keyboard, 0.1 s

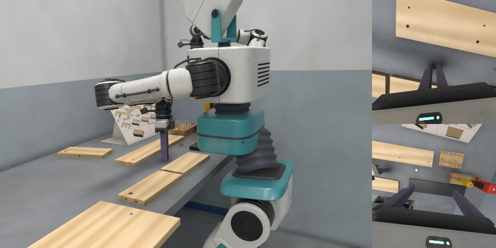R 54 134 1527, 0 100 0, 45 0 89, 128. L -99 405 1217, 0 100 -1, 12 1 99, 12. Base. Camera 420, -1 21 98, 100 3 0

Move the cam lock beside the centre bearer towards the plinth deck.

L> r8 x12
